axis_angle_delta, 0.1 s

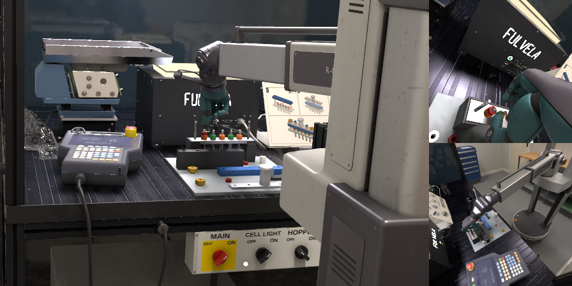R 897 115 101, 0 0 -100, 94 -35 0, 9, tips 18 28 104, 18 67 105, 6 36 87, -8 31 78, -18 32 70. Base. Camera -886 638 509, 93 -29 -23, -28 -96 6

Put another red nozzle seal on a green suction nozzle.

position: -2.8 -0.2 1.1; rotation: -0.19 0.20 -0.96 2.6; gripper: 0.8; thumb: 0.0 -0.1 0.0; index: 0.0 0.0 0.0; middle: 0.0 0.0 0.0; ring: 0.0 0.0 -0.1; little: 0.0 0.0 0.1
base: 0.0 0.0 0.0
